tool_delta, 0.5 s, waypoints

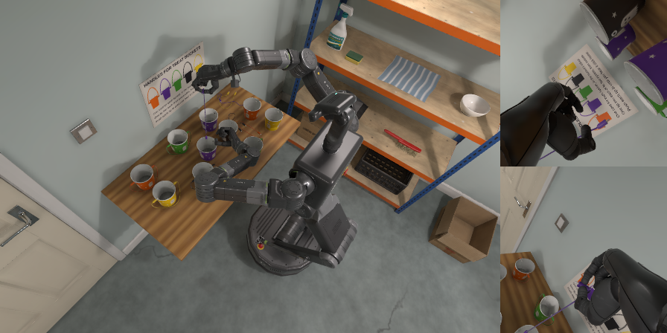R -138 822 839, -31 95 1, -95 -31 2, 0, tips 18 36 107, 19 54 108, 6 45 62, -10 43 56, -22 42 51. L -102 1120 851, -99 0 12, -12 -1 -99, 13, tips 17 -27 106, 17 -66 108, 7 -43 74, -10 -40 66, -22 -39 60. Base. Camera 2143, 6 85 52, 100 -7 0

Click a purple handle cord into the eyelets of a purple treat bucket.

R500500500500500500501t500513492i503485489m500500500r500500500l500500500 L507505520500511500501t500500500i500500500m500500500r500500500l500500500 B500500500
